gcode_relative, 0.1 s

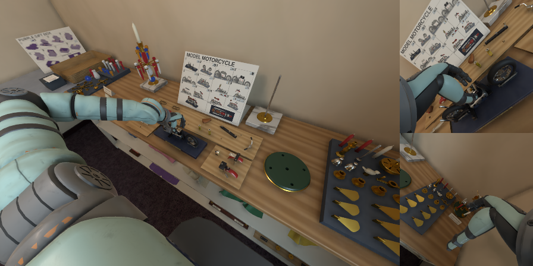R 377 -455 1149, 0 0 -100, 100 0 0, 81, tips 13 -10 103, 18 89 104, 3 90 105. L 429 395 874, 0 0 -100, -100 1 0, 28, tips 13 -19 105, 20 -59 106, 5 -60 105. Base. Head 33 44. Camera 124 45 1366, 51 39 -77, 54 -84 -7

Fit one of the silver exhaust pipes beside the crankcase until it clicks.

T2 G91 G1 X-0.1 Y0.3 Z4.6 A0.0 B0.0 C0.0 S27.4
